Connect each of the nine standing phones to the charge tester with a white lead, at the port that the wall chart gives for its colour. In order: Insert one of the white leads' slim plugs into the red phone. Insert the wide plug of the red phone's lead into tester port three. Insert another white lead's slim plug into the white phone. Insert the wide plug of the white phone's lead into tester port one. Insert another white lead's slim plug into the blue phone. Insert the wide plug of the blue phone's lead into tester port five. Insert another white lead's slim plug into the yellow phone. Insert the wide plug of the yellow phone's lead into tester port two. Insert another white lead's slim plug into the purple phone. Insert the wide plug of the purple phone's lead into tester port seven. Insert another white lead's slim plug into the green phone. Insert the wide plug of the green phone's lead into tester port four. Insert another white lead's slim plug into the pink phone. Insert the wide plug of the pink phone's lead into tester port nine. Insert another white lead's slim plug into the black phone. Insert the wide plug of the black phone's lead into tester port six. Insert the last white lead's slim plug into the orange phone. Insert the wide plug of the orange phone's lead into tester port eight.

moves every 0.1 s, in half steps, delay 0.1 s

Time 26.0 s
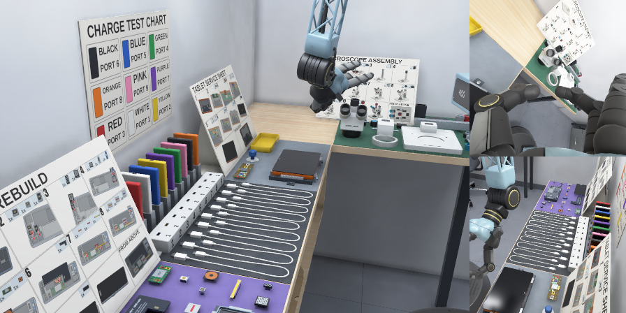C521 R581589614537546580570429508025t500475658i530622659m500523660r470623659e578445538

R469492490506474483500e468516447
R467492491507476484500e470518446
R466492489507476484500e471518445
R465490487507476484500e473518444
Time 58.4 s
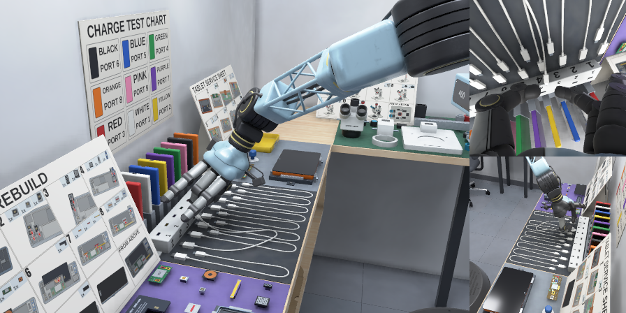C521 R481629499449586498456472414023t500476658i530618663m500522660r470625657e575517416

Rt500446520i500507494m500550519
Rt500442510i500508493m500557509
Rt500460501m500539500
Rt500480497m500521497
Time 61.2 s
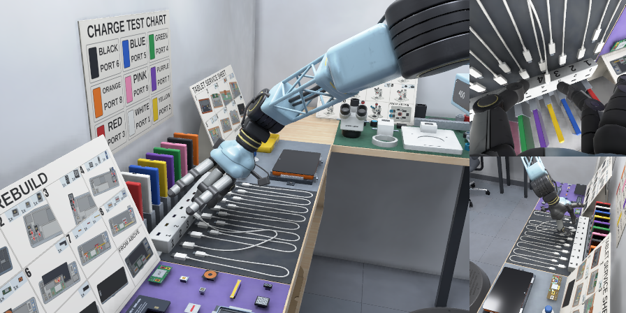C521 R483629500444582492460464415050t500453676i530625657m500527678r470625657e573518418

Rt500512500m500496500
R503500501498500501500t500512500
R503500501497500502500t500513500
Rt500509500
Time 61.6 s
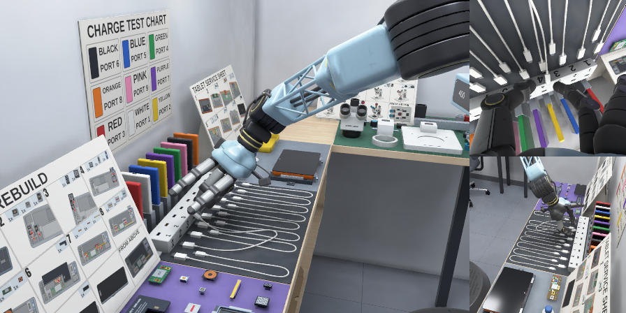C521 R483629500442581491462463415030t500467676i530625657m500520678r470625657e573518418

Rt500506498i500498502m500489497r500497502
Rt500501500i500499500m500499500r500501500
Rt500503500m500501500
R501500502500498500500t500505499i500499501m500496498r500500501
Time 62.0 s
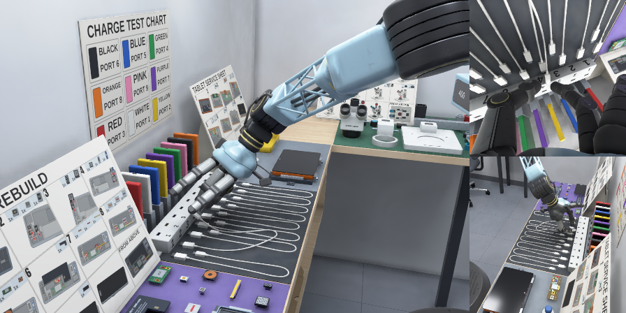C521 R483629500442581490462462416015t500476675i530624657m500514677r470623658e573518418

R504502502496496505500t500501500i500503497m500503501r500501500e497516502
R504504502492496509500m500502501
R505508504491496512500t500501501i500504496m500505502
R505506504491496512500i500505496
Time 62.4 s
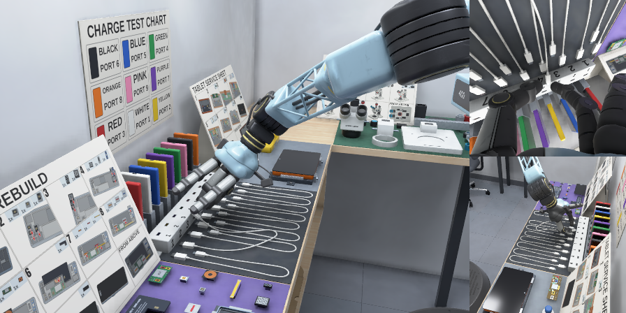C521 R484629500440579487465459416016t500478675i530621660m500517677r470625657e572521419

R505506504491494512500
R503506505489494513500
R505508504488494511500i500501499
R505506504490496510500
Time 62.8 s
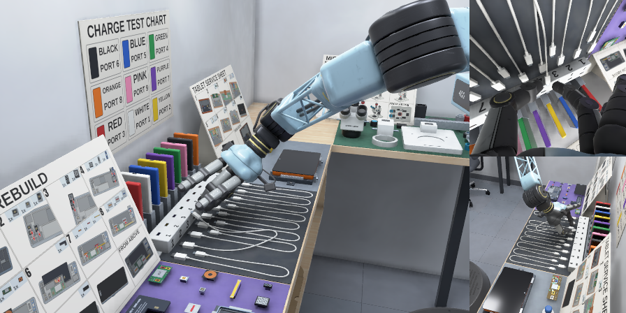C521 R484631501433572479472450418017t500479676i530625657m500519678r470623658e569524422

R505506504491496512500
R505508504491494512500
R503508505488494511500
R502506503490494510500
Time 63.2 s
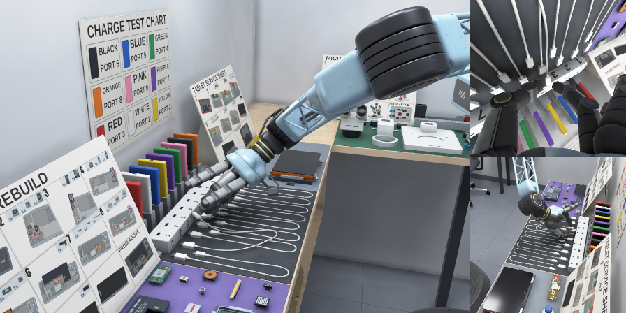C521 R485632502429564472479442421017t500479676i530625657m500519678r470623658e565528427

R504504502
hold
R500498500498500501500
hold
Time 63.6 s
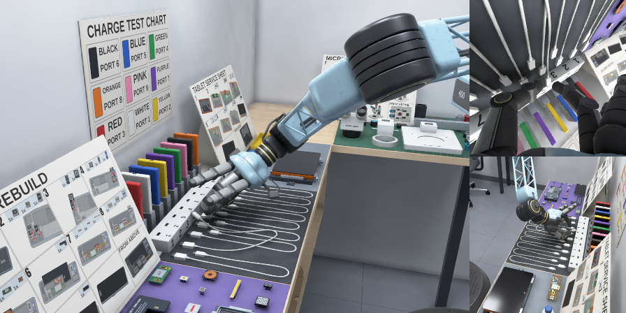C521 R486633502427560467484438423017t500479676i530625657m500519678r470623658e563530430

R499500503
hold
R500500500
hold
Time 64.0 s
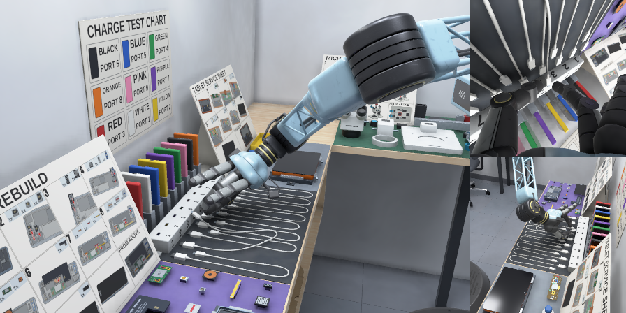C521 R485633502426559467484437424017t500479676i530625657m500519678r470623658e562530431

R496502498503496498500
R491504496508490493500e505510493
R486506496511488491500e504512495
R485508494511486491500e502512499
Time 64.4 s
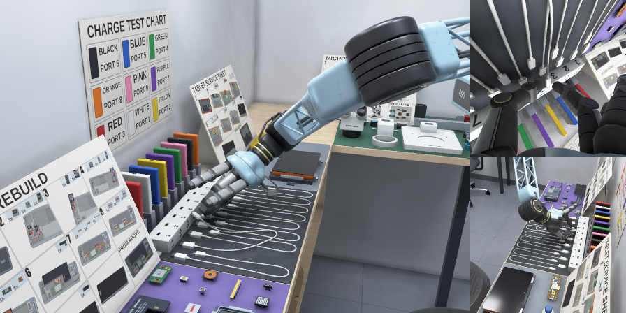C521 R484633501430562466486441421017t500479676i530625657m500519678r470623658e563531430

R485510494508490493500e502514499
R484514493
R486512492
R490510494500500500500
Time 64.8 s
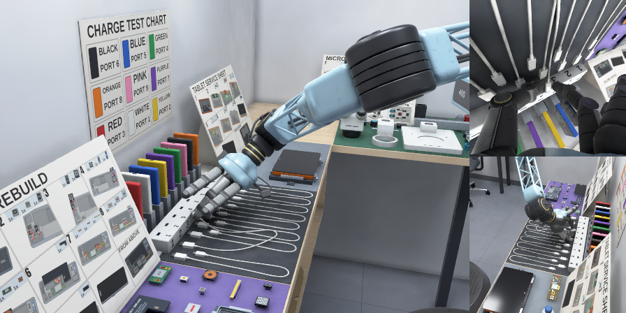C521 R481636500434567465488445417017t500479676i530625657m500519678r470623658e563534430

R494506497
hold
hold
Rt500501500m500499500
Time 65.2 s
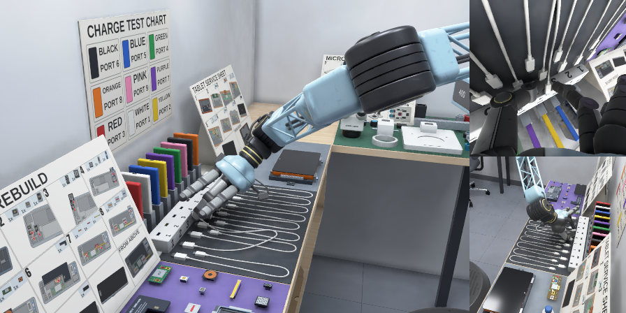C521 R480637499434567465488445417016t500479676i530625657m500519678r470623658e563534430

R500502500t500504500m500496500
R501502502t500505500m500495500
Rt500505500m500495500
Rt500501499m500498499
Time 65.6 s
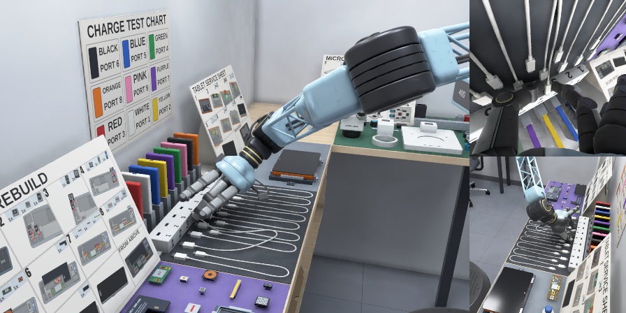C521 R480637499434567465488445417011t500482676i530625657m500516679r470623658e563535430

Rt500509496i500497503m500485493r500499500
Rt500518491i500493506m500471485r500496503
Rt500525488i500493506m500463479r500493506
Rt500522490i500492506m500468483r500493505
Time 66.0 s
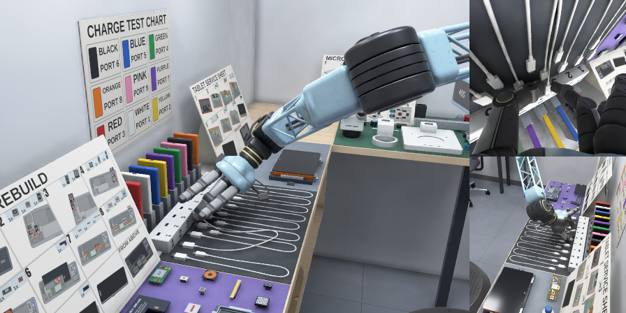C521 R480637499434567465488445417006t500484675i530621660m500514677r470617663e563535430

Rt500513494i500492506m500481491r500493505
R500498500t500511496i500492506m500484493r500494504
R500494500t500514494i500492505m500480490r500493505
R502488499t500516492i500492505m500476487r500494504
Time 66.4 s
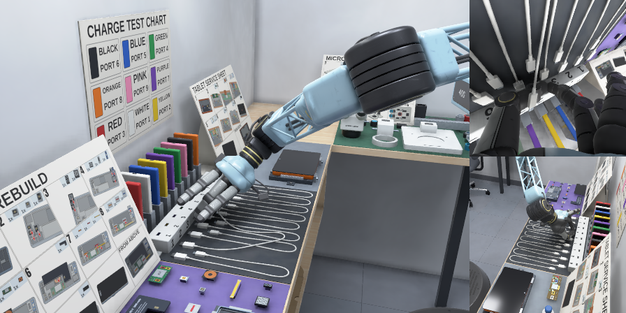C521 R480637499434567465488445417000t500489674i530612667m500506675r470609669e563535430

R506478499t500497502i500514489m500505503r500516487
R508478498t500500502m500502503
Rm500501503
Rt500503501m500498502
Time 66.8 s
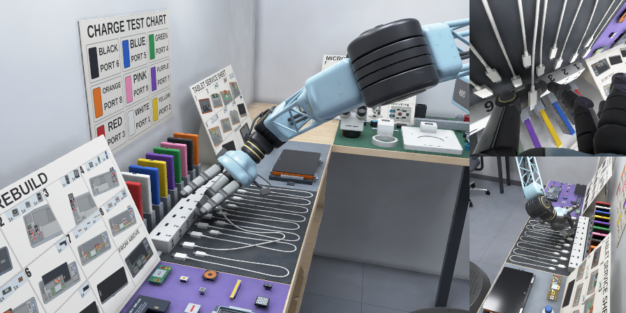C521 R481633499434567465488445417000t500487675i530622660m500509677r470621660e563532429

Rt500503498m500495498r500502499
Rt500514494i500498502m500480490r500495504
Rt500518492i500492507m500475487r500493506
R500500491502500499500t500511496m500485493r500489509
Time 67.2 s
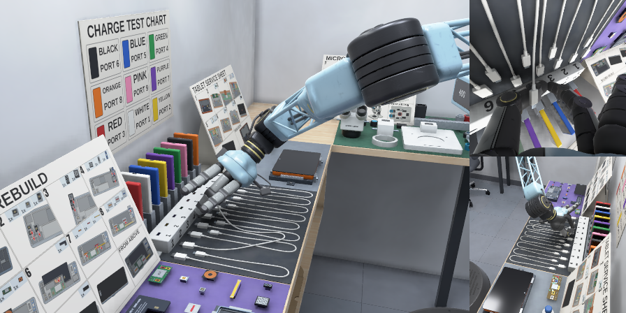C521 R481633499434567465488445417000t500489675i530623658m500507677r470621660e564532429

R500500484502498496500t500504499i500491507m500495498r500488509
R500500479503498494500t500501499i500490507m500498499r500494504
R500502479503500494500i500496503r500501499
R501502477504500495500i500498501r500506495
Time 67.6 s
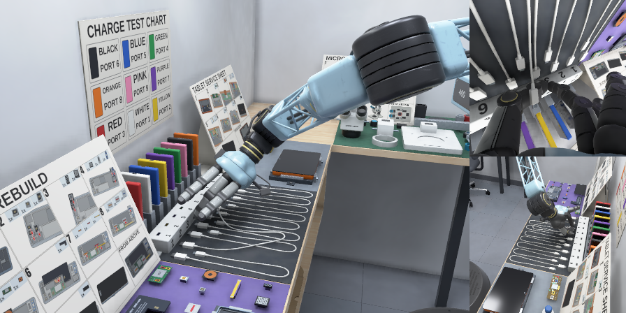C521 R481634496437569466488447416000t500489676i530612668m500508678r470607671e565530427

R501502477504498495500t500502499r500509494
R500502479503498494500t500502499i500501499r500509494
R498502480502498495500i500499500r500508494e509500483
R499502478502498496500
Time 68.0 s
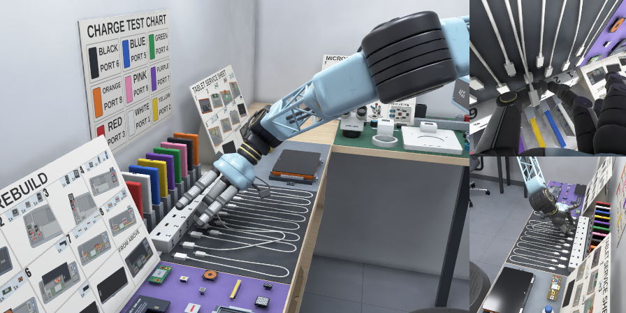C521 R481634491440573467486450415000t500488676i530611667m500508678r470613667e568529424

R499502478504498495500
R500502479503498494500t500502499r500499501
R500500479503500494500r500497502
R500500479504500495500m500497499r500498501
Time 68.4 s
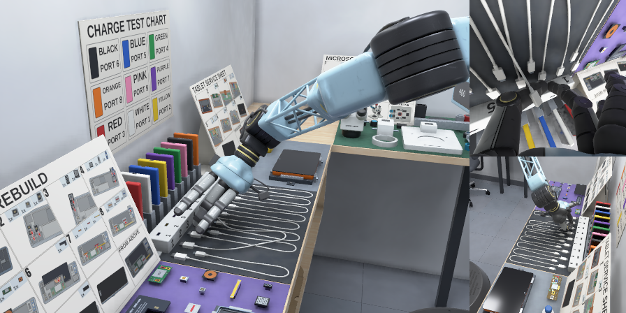C521 R481635486443576468486452413000t500488676i530610668m500508678r470616665e570528421

R500500479504498495500i500501500r500501499
R500500488r500499500
R500500496r500497502
hold
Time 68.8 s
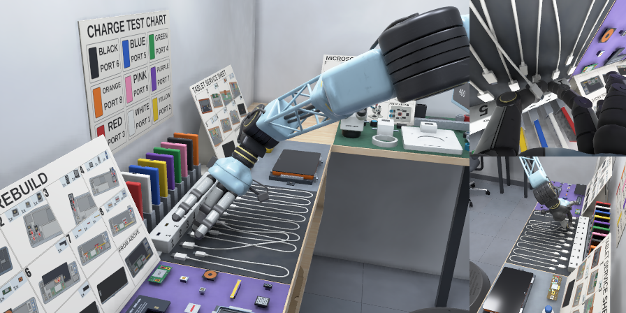C521 R481635483445578469485454412000t500488676i530611668m500508678r470613666e572527418

hold
hold
hold
hold
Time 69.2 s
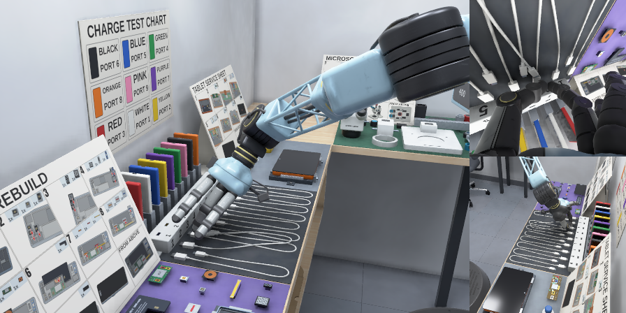C521 R481635483445578469485454412000t500488676i530611668m500508678r470611668e572527418

R503480498
R508464498501500497500
R509468500506494490500e506480494
R508484502512488480500e502494499
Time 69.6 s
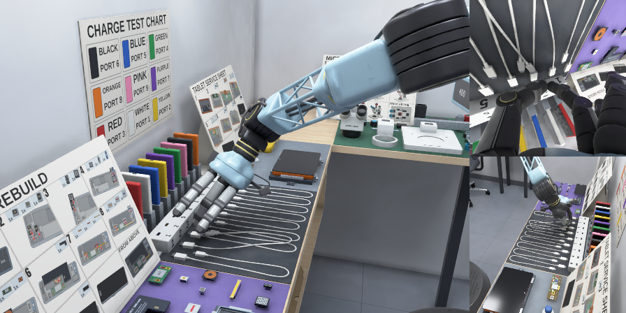C521 R482630483446579469485455412000t500488676i530611668m500508678r470610668e573523417

R507492501516484475500e502494499
R510490501516484475500e500496500
R510492501515484473500
R508494502515484473500
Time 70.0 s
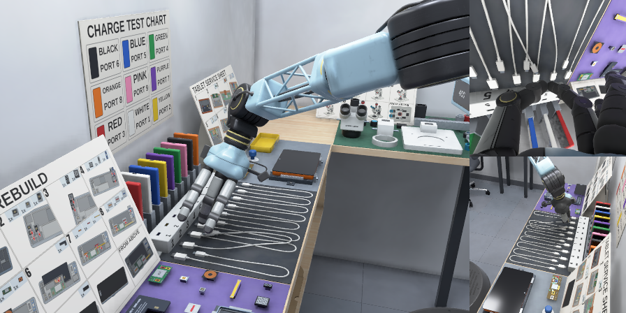C521 R485628483464589473489467406000t500488676i530611668m500508678r470610668e574522416

R508494502516486475500
R507490501516486475500
R507492501517484472500
R506494503516486475500
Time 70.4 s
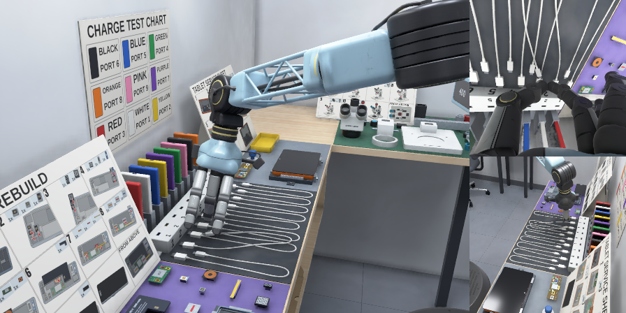C521 R487627483484597481495480402000t500488676i530611668m500508678r470610668e573523417

R505498502510492485500
hold
R500500500499498498500
hold
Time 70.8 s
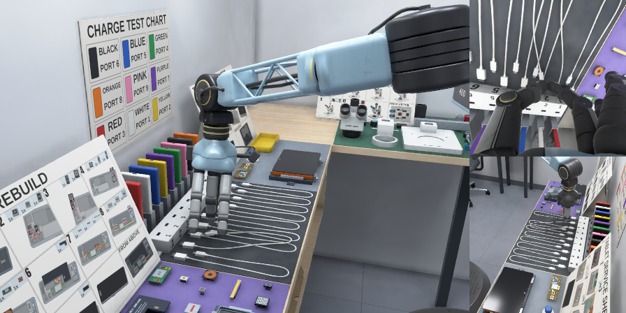C521 R488627484494599487499487401000t500488676i530611668m500508678r470610668e573525417

hold
Rt500501499m500498499
Rt500490504i500502498m500510504r500502498
Rt500466510i500507495m500530508r500507495
Rt500442508i500511491m500560507r500512491
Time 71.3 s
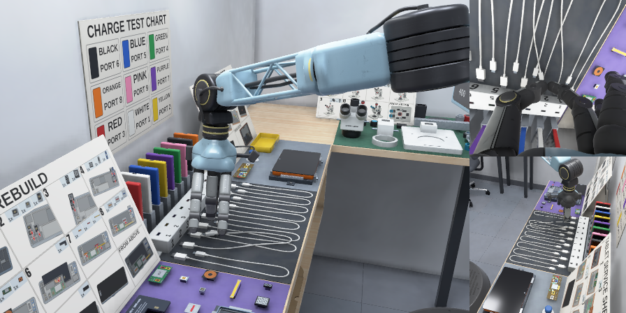C521 R488627484495599486499486401000t500487676i530611668m500509678r470611668e572524418

Rt500435500i500512491m500573497r500512491
Rt500449494i500508493r500508493
Rt500470492
Rt500480493
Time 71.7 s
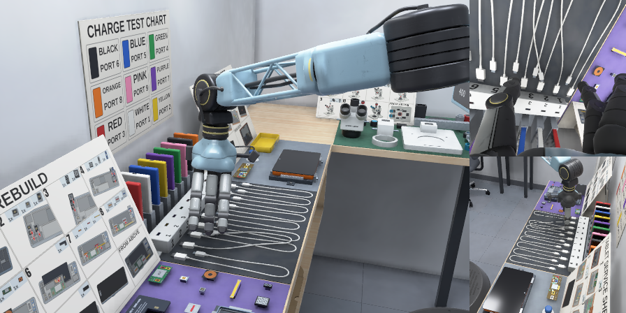C521 R488627484495599486499486401133t500425683i530623658m500581682r470623658e572524418

Rm500503498
Rt500496497m500500499
Rt500504499m500495499
Rt500508499m500492499
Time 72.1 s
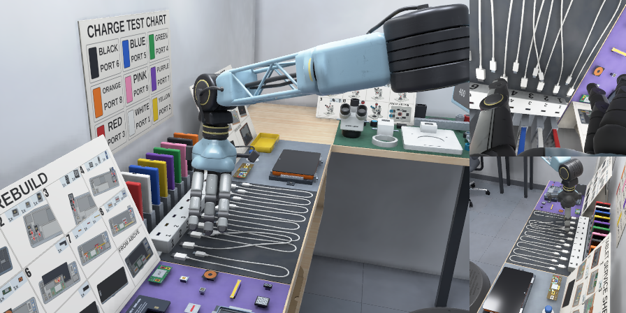C521 R488627484495599486499486401152t500408677i530624657m500590679r470624657e572524418

Rt500510499m500490499
Rt500510499m500490499
Rt500509500m500490500
Rt500508500m500489500
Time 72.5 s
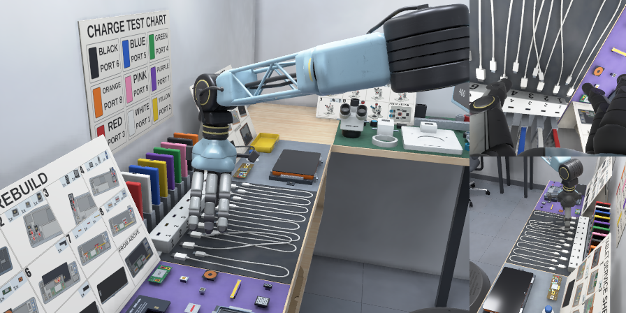C521 R488627484495599486499486401136t500419676i530624657m500578678r470624657e572524418

Rt500506500m500489501
Rt500506499m500489500
Rt500507499m500489500
Rt500508500m500489500
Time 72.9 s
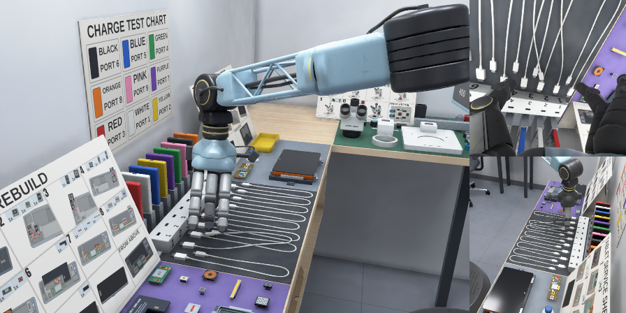C521 R488627484495599486499486401115t500427676i530624657m500565678r470624657e572524418

Rt500508500m500488500
Rt500509500m500488500
Rt500509500m500488496
Rt500509500m500488490
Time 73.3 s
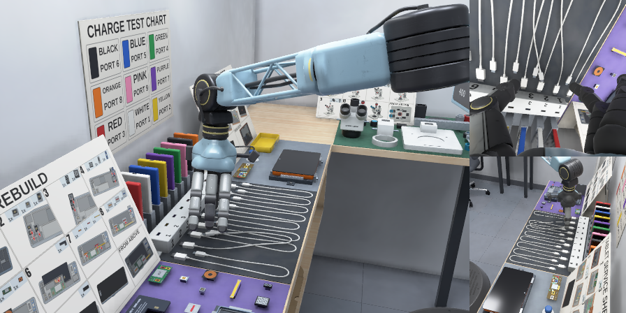C521 R488627484495599486499486401093t500435676i530624657m500552678r470624657e572524418

Rt500509500m500489486
Rt500509500m500490486
Rt500509499m500490491
Rt500510495m500490496
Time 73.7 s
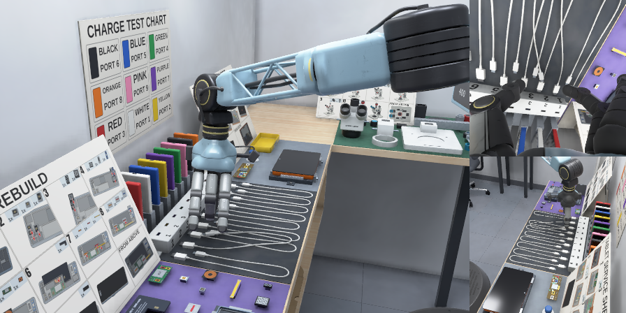C521 R488627484495599486499486401068t500445676i530624657m500536664r470624657e572524418

Rt500511490m500490499
Rt500512485m500494499
Rt500511486m500495500
Rt500510491m500496500
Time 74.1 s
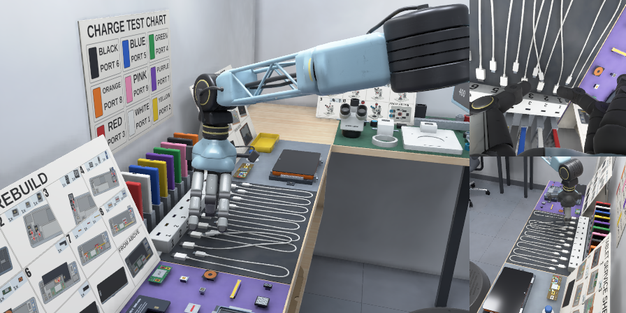C521 R488627484495599486499486401043t500459667i530624657m500525660r470624657e572524418

Rt500508496
Rt500506499
Rt500505500
Rt500506501
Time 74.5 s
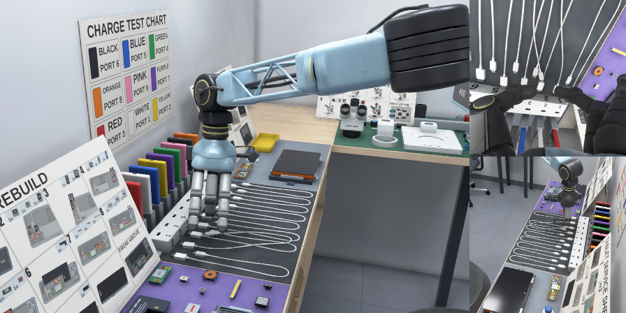C521 R488627484495599486499486401029t500469657i530624657m500522660r470624657e572524418

Rt500505500
Rt500505500
Rt500501499i500499501m500496498r500499501
Rt500501500i500501500m500499500r500501500
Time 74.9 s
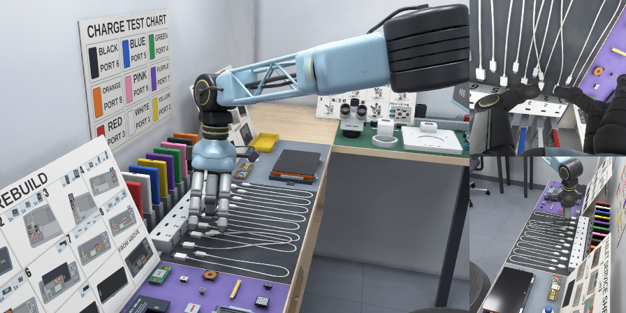C521 R488627484495599486499486401023t500475658i530624657m500521660r470624657e572524418

Rm500499500
R500508500t500501500m500502501
R500516500e499516498
R500518500
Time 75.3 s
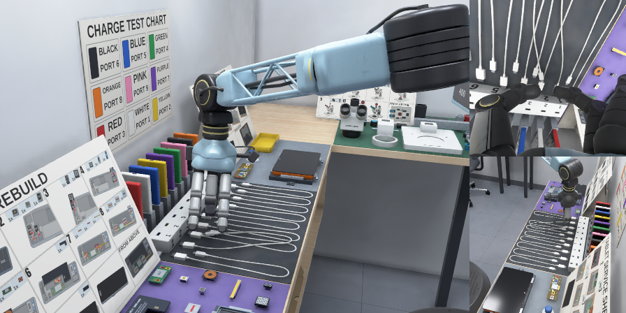C521 R488627484495599486499486401021t500476658i530625656m500520660r470625656e572525418

R500518500t500501500
R501518502
R501518502
R500510500
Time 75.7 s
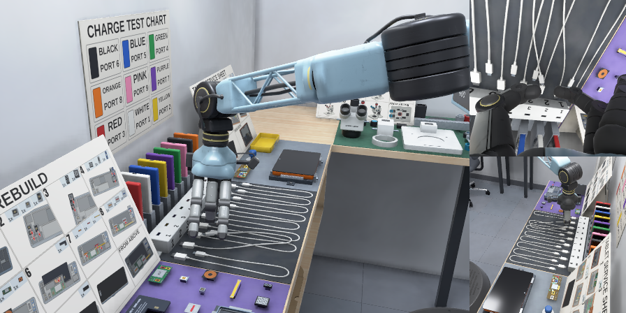C521 R488631484495599486499486401021t500476658i530625656m500521660r470625656e572528418

R500504500
hold
hold
hold
R498506504500490500500
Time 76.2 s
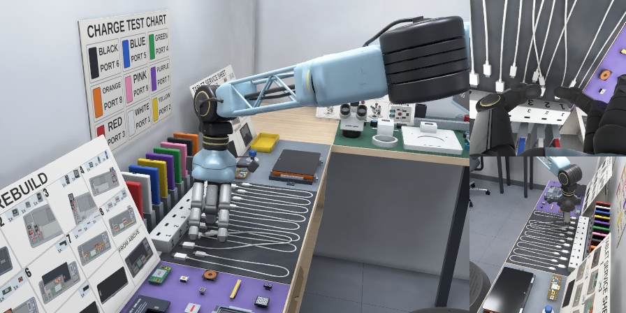C521 R488633484495599486499486401021t500477658i530625656m500521660r470625656e572529419

R495514507498478501500
R493520508497474499500
R493518508497476499500
R496510505498484501500
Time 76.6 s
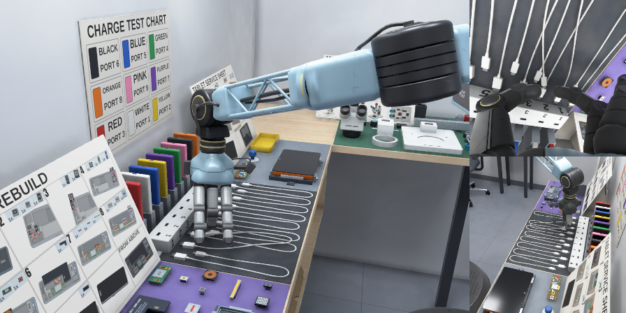C521 R487636485497599484514485402021t500477658i530625656m500521660r470625656e570530421

hold
hold
hold
hold
R503510501e502512499
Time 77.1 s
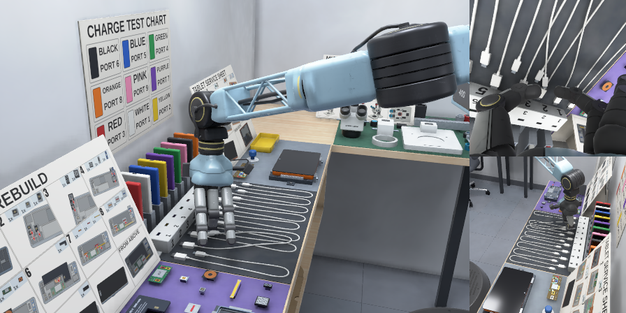C521 R486637485497599484519485403021t500477658i530625656m500521660r470625656e569531422

R503520501e502516499
R502522499e498518504
R500516500
R500510500500500500500
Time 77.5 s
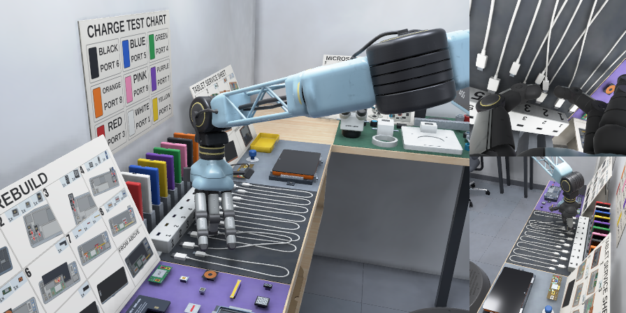C521 R487640485498599484519484403021t500477658i530625656m500521660r470625656e569534423

R500508500
R500504500
hold
hold
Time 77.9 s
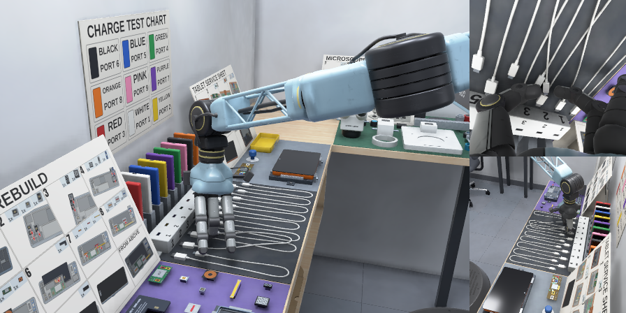C521 R487642485498599484519484403021t500477658i530625656m500521660r470625656e569535423

Rt500503500m500496500
Rt500505500m500495500
Rm500495500
Rt500504500m500495500
Rt500503500m500495500
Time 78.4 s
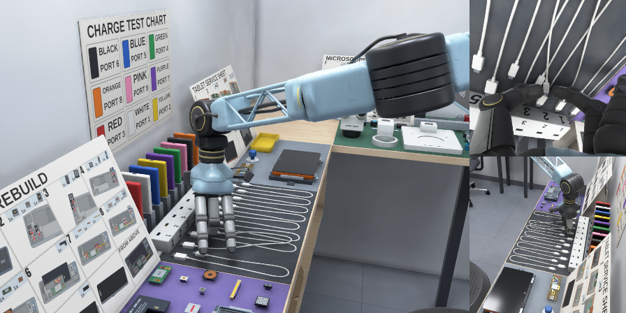C521 R487642485498599484519485403012t500481658i530625656m500516660r470625656e569535423

Rt500503500m500495500
Rt500504500m500495500
Rt500504500m500495500
Rt500504500m500495500
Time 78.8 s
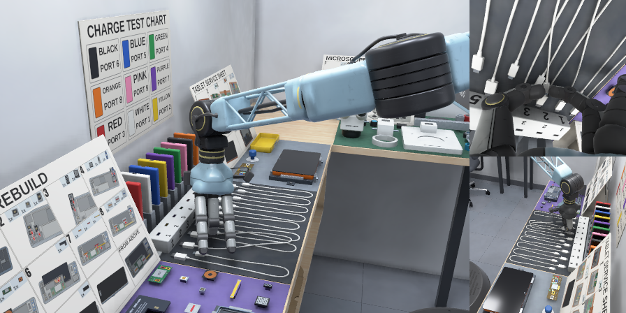C521 R487642485498599484519484403003t500484658i530625656m500511660r470625656e569535423

Rt500504500
Rt500504500m500500499
Rt500505499m500500499
Rt500501499i500499501m500496498r500499501
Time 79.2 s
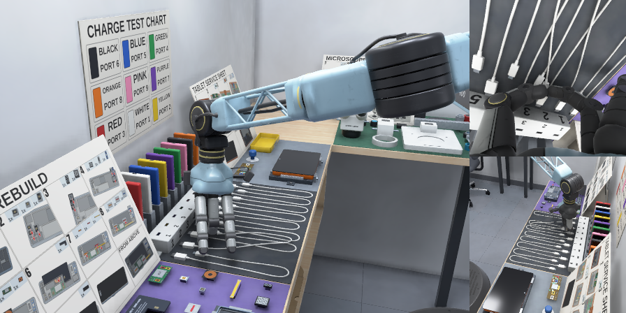C521 R487642485498599484519484403000t500488658i530625656m500509661r470625656e569535423

Rt500502498i500495504m500492497r500496504
Rt500503497i500493506m500490495r500493506
Ri500493506r500492507
Ri500492506r500492506
